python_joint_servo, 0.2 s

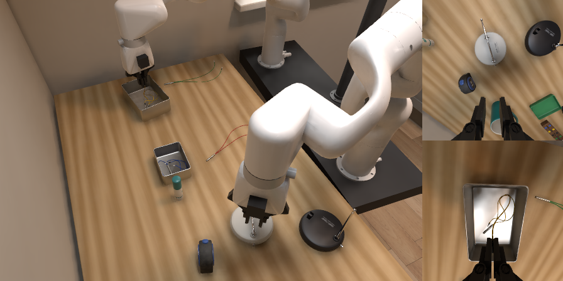R joints 45 44 -46 76 32 72 71, 672 -161 121, 0 0 -100, -95 -30 0, 3. L joints -61 7 42 106 -5 69 -142, 531 510 215, 0 0 -100, -82 57 0, 22. Camera 722 800 817, -21 -64 -74, -95 31 0
right.servo_j([0.791, 0.777, -0.795, 1.328, 0.554, 1.264, 1.244])
right.gripper.move(0.003)
left.servo_j([-1.067, 0.128, 0.739, 1.846, -0.090, 1.201, -2.481])
left.gripper.move(0.022)

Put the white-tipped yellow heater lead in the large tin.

right.servo_j([0.796, 0.784, -0.789, 1.352, 0.561, 1.236, 1.247])
right.gripper.move(0.000)
